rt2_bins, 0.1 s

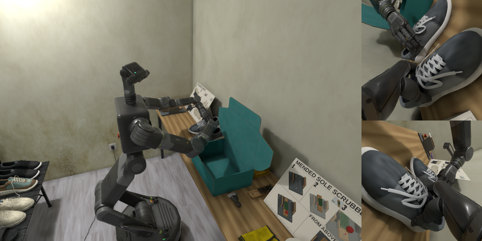R 579 125 864, 41 15 -90, -9 99 13, 85, tips 14 -2 126, 20 98 126, 4 98 126, -13 97 121, -28 98 106. L 643 304 867, 42 -2 -91, 4 100 0, 72, tips 15 -7 126, 20 -93 126, 4 -94 126, -12 -97 121, -28 -96 106. Base. Camera -86 -1134 1762, 28 83 -48, 94 -33 -2

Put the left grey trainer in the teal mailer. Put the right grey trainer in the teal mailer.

0 128 128 129 128 128 128 71 128 129 128 128 127 128 128 128 128 128 128 128 128 128 128 128 128 129 128 128 128 104 128 128 128 128 128 128 128 128 128 128 130 128 128 128 128 128 128 128
